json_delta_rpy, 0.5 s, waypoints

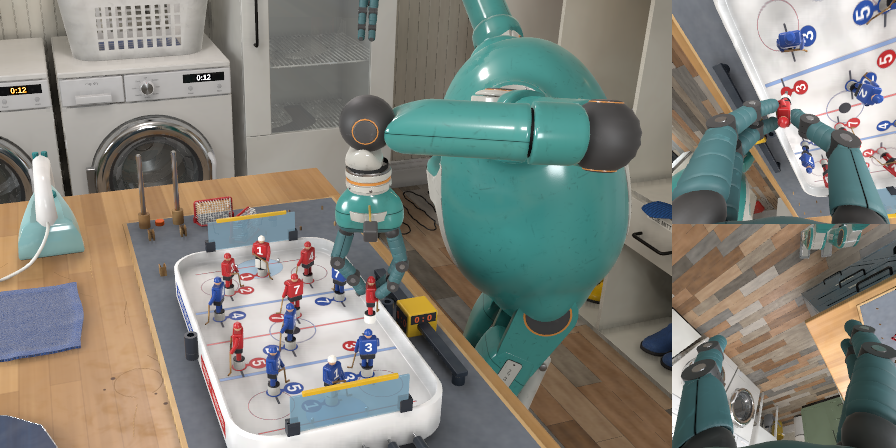R 310 -310 313, 1 0 -100, 0 100 0, 126, tips 0 -75 146, 12 74 147, -12 74 147. L 225 561 145, -5 0 -100, 100 6 -5, 9, tips 0 14 145, 12 -14 146, -12 -12 147. Base. Camera 152 1571 718, 11 -90 -43, -99 -13 1

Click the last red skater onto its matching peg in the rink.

{"right": {"position": {"x": -0.2, "y": 0.0, "z": 0.3}}, "left": {"position": {"x": -1.1, "y": 0.1, "z": -17.7}, "rotation": {"roll": 0.1, "pitch": 0.0, "yaw": 0.1}, "grip": 0.00, "thumb": {"thumb_x": 0.0, "thumb_y": -8.7, "thumb_z": -3.5}, "index": {"index_x": 0.0, "index_y": 6.6, "index_z": -2.6}, "middle": {"middle_x": 0.0, "middle_y": 7.9, "middle_z": -2.9}}, "base": {"forward": -0.1, "left": 0.1, "turn_left": 0.0}}
